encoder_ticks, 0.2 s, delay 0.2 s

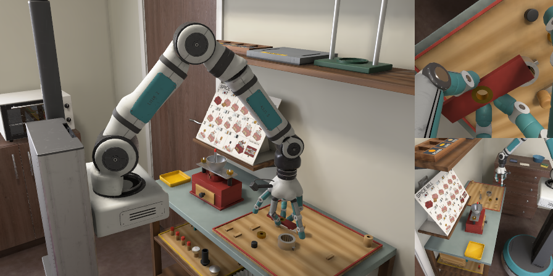R joints 20 31 111 0 38 -31, 524 -166 172, 0 0 -100, 98 19 0, 23, tips 0 -21 146, 89 -29 145, 11 15 145, -11 15 145, -96 -31 142. Torso joints 811. Camera -193 -948 818, 46 82 -34, 87 -49 0
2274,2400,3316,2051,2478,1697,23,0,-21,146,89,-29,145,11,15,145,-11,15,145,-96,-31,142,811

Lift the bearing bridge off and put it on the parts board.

2299,2537,3285,2050,2366,1677,8,0,0,134,90,-29,145,13,0,139,-11,-2,138,-96,-31,142,811
